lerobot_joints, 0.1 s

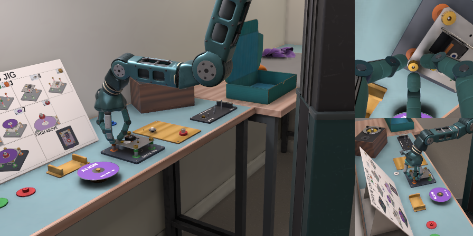R joints 20 10 84 -9 -55 -167, 479 -160 52, 0 0 -100, -86 51 0, 20, tips 0 -19 152, 16 9 153, -16 9 152. Torso joints 831. Base. Camera 177 1090 543, 8 -94 -32, -100 -7 -3
{"j1.pos": 20.0, "j2.pos": 10.3, "j3.pos": 84.4, "j4.pos": -8.5, "j5.pos": -55.3, "j6.pos": -166.8, "grip.pos": 14, "thumb_x.pos": 0.0, "thumb_y.pos": -18.6, "thumb_z.pos": 152.4, "index_x.pos": 16.1, "index_y.pos": 9.3, "index_z.pos": 152.6, "middle_x.pos": -15.7, "middle_y.pos": 9.1, "middle_z.pos": 152.4, "t1.pos": 830.8, "forward.pos": 0.0, "left.pos": 0.0, "turn_left.pos": 0.0}

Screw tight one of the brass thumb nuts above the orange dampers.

{"j1.pos": 19.5, "j2.pos": 10.3, "j3.pos": 84.1, "j4.pos": -10.5, "j5.pos": -55.4, "j6.pos": -163.7, "grip.pos": 7, "thumb_x.pos": 0.0, "thumb_y.pos": -13.7, "thumb_z.pos": 152.4, "index_x.pos": 12.2, "index_y.pos": 6.3, "index_z.pos": 152.5, "middle_x.pos": -11.7, "middle_y.pos": 7.1, "middle_z.pos": 152.4, "t1.pos": 830.8, "forward.pos": 0.0, "left.pos": 0.0, "turn_left.pos": 0.0}
